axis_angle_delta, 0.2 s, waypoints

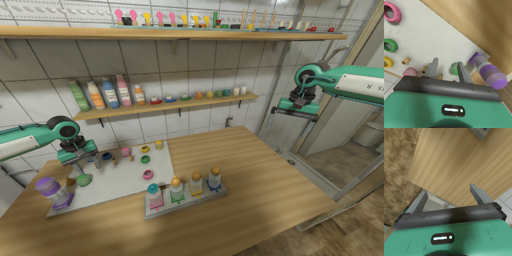R 581 -362 1168, 0 0 -100, 47 88 0, 110. L 497 453 1010, -1 0 -100, -67 74 1, 50. Base. Camera 144 3 1460, 83 2 -55, 3 -100 0

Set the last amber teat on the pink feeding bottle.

right position: 0.0 0.0 0.0
left position: 0.6 5.1 -1.5; rotation: 0.00 -0.18 0.98 2.6
base: 0.0 0.0 0.0
